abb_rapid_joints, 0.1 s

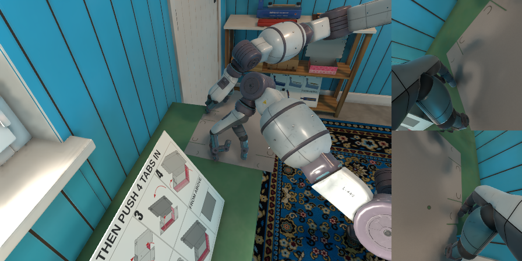R joints 86 35 -69 88 44 -59 -10, 857 -131 767, 25 -36 -90, 60 79 -15, 49, tips 22 11 153, 21 106 155, 9 54 93. L joints 65 19 -42 96 3 -106 31, 751 141 769, -22 39 -90, -97 -14 18, 48, tips 22 -11 153, 22 -105 155, 9 -54 93. Torso joints 420. Base. Camera 658 679 1391, 26 -69 -68, -95 -29 -8
T_ROB_R: MoveAbsJ [85.8,34.9,-68.5,87.5,44.0,-59.0,-9.6], vmax, fine, tool0;
T_ROB_R: g_MoveTo 48.7;
T_ROB_R: Set_thumb [21.5,11.2,153.2];
T_ROB_R: Set_index [20.6,106.2,155.0];
T_ROB_R: Set_middle [8.6,54.4,92.8];
T_ROB_L: MoveAbsJ [65.2,18.6,-41.6,96.1,2.9,-106.3,30.8], vmax, fine, tool0;
T_ROB_L: g_MoveTo 48.4;
T_ROB_L: Set_thumb [21.8,-10.9,153.1];
T_ROB_L: Set_index [21.5,-105.3,154.5];
T_ROB_L: Set_middle [8.7,-54.2,92.9];
Set_torso [419.8];
Set_base [0.0,0.0,0.0];

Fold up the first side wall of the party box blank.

T_ROB_R: MoveAbsJ [86.9,34.2,-68.4,86.2,45.2,-60.4,-10.4], vmax, fine, tool0;
T_ROB_R: g_MoveTo 45.0;
T_ROB_R: Set_thumb [21.5,14.0,153.2];
T_ROB_R: Set_index [21.5,103.3,155.0];
T_ROB_R: Set_middle [8.6,53.7,92.9];
T_ROB_L: MoveAbsJ [66.5,18.5,-40.7,95.0,4.3,-106.7,29.2], vmax, fine, tool0;
T_ROB_L: g_MoveTo 47.4;
T_ROB_L: Set_thumb [21.7,-10.4,153.1];
T_ROB_L: Set_index [24.7,-102.6,155.1];
T_ROB_L: Set_middle [8.2,-54.2,93.0];
Set_base [-0.1,0.0,0.0];
